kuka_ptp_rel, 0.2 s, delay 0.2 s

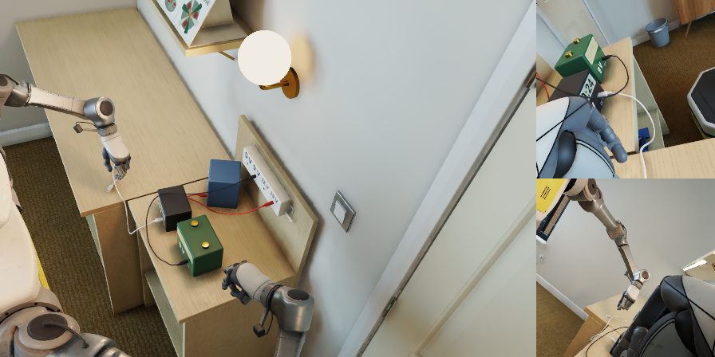R joints 76 71 -102 98 -5 55 69, 520 -160 1016, -17 46 -87, -14 86 49, 0, tips 22 48 87, 19 51 134, 6 47 80, -11 43 71. L joints 27 85 -61 80 -45 59 84, 456 496 840, -13 3 -99, -26 96 6, 12, tips 16 -31 122, 18 -71 124, 6 -47 80, -11 -43 71. Torso joints 747. Base. Camera 124 -706 2153, 45 52 -73, 83 -54 13

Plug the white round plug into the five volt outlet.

R: PTP_REL {A1 -0.01, A2 -0.07, A3 -0.01, A4 -0.12, A5 0.02, A6 0.06, A7 0.00}
L: PTP_REL {A1 -6.17, A2 1.61, A3 2.07, A4 1.92, A5 6.43, A6 -5.58, A7 -0.55}
